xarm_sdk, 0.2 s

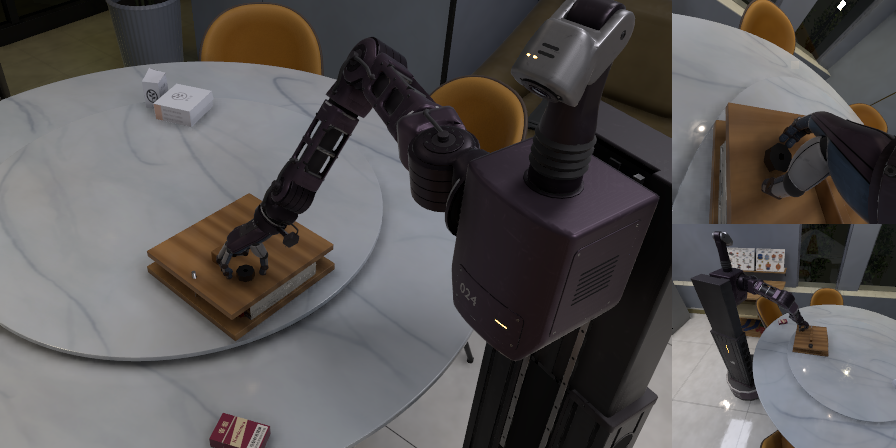R 225 -510 88, 0 0 -100, 88 -47 0, 51, tips 12 7 104, 20 71 105, 6 71 105, -8 34 55, -18 33 50. Base. Camera 625 413 1020, -43 -65 -63, -84 54 2
arm.set_servo_cartesian([225.0, -509.5, 88.2, -179.9, 0.0, 62.2])
arm.set_gripper_position(535)
arm.move_thumb(12.5, 7.4, 104.5)
arm.move_index(19.5, 70.9, 104.9)
arm.move_middle(5.7, 70.7, 105.2)
arm.move_ring(-8.3, 34.0, 55.3)
arm.move_little(-18.0, 32.9, 50.1)
base.move(0.0, 0.0, 0.0)

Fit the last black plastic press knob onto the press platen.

arm.set_servo_cartesian([225.0, -509.7, 87.6, -179.9, 0.0, 62.2])
arm.set_gripper_position(384)
arm.move_thumb(12.5, 16.4, 104.5)
arm.move_index(19.5, 60.9, 104.9)
arm.move_middle(5.7, 61.7, 105.2)
arm.move_little(-17.8, 32.9, 49.6)
base.move(-0.2, 0.1, 0.0)
